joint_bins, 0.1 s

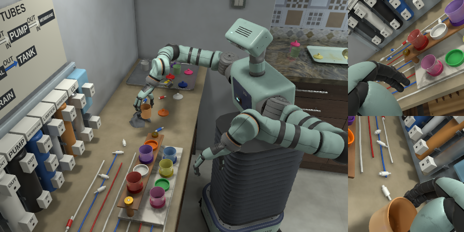R joints 96 56 -62 105 96 -91 80, 564 -80 1004, -1 -1 -100, 94 33 -1, 46, tips 13 10 104, 20 69 105, 5 68 105. L joints 121 120 -92 123 117 -78 50, 439 400 1062, 0 0 -100, -100 4 0, 64, tips 13 -1 105, 20 -77 105, 5 -78 105. Torso joints 178. Base. Camera 709 972 1727, -21 -78 -59, -97 26 0

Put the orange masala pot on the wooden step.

136 114 123 119 126 123 139 98 128 128 128 128 128 128 128 128 128 128 128 128 128 128 128 128 204 128 128 128 128 128 128 128 128 128 128 128 128 128
